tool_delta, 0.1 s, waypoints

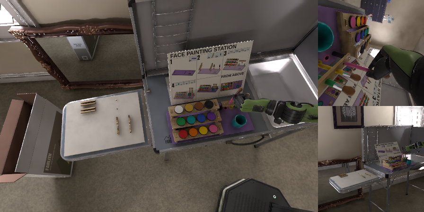R 348 730 375, -31 42 85, -94 -2 -33, 0, tips 15 35 125, 16 56 126, 7 45 63, -11 43 55. Base. Camera 1691, -2 91 41, 100 2 0

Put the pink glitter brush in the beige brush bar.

R500500500499499500501t502519493i503483493m500500501r500500500
